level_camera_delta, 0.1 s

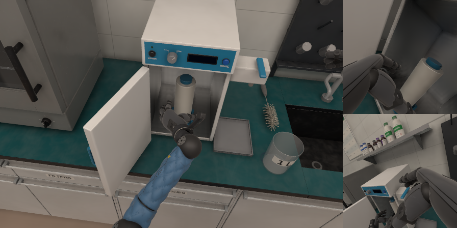R 391 340 436, -88 47 10, 1 -20 98, 96, tips 17 -13 122, 29 106 123, 6 107 125, -18 107 121. L 67 670 623, 40 46 79, 89 2 -46, 96, tips 17 13 122, 29 -105 124, 6 -107 125, -18 -107 121. Camera 863, 3 74 67, 100 -4 0

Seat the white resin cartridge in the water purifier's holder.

R500500500 L502496465500500500500t500500500i500498500m500499500r500500500
